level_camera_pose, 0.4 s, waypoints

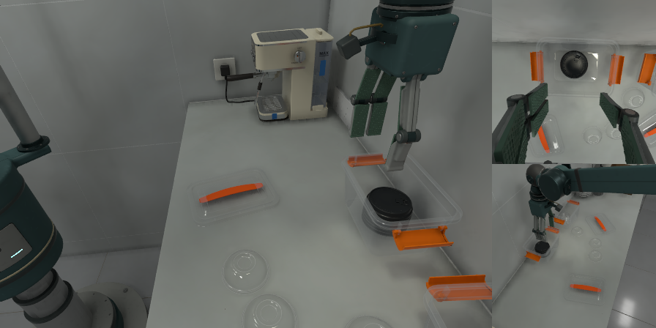R 221 287 438, 0 100 0, 8 0 -100, 102. Camera 499, -4 59 81, 100 6 0
R555572359500600500508500400102

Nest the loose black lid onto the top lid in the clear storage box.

done
